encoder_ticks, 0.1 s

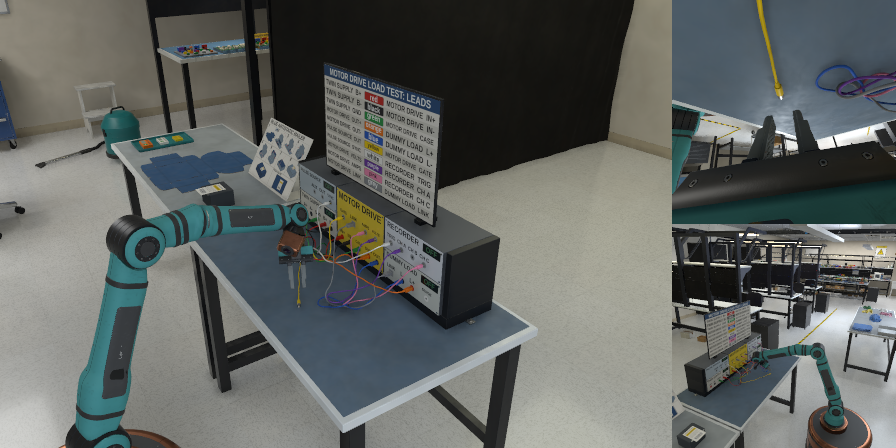R joints -6 17 91 -29 97 131, 740 -33 69, -33 -52 -79, 85 -53 0, 26. Camera -125 -1305 1070, 56 69 -46, 77 -64 -2
1977,2243,3081,1721,3149,3542,26

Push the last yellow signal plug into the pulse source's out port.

1970,2272,3106,1682,3167,3589,26
